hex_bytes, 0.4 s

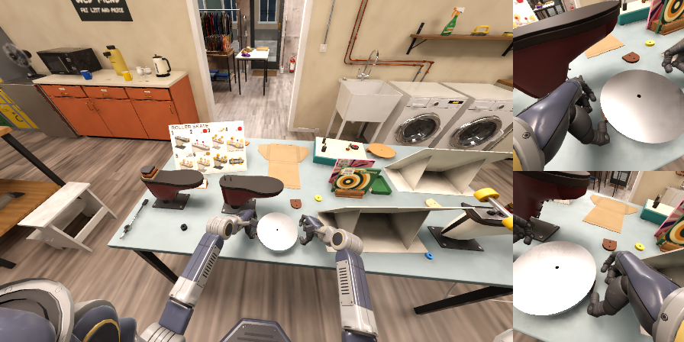R 184 694 352, -42 91 5, 12 0 99, 29, tips 16 17 107, 16 77 107, 6 43 74, -10 40 66, -21 39 59. L -4 693 374, 42 91 -6, -13 0 -99, 29, tips 16 -17 107, 16 -78 108, 7 -44 75, -10 -41 66, -21 -39 59. Base. Camera 737, 0 69 73, 100 0 0

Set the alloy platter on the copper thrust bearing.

76B7FF98B800800800B338008008008008008008008008008008008008008008007687E69848207FD7F4B33800800800800800800800800800800800800800800800800800800
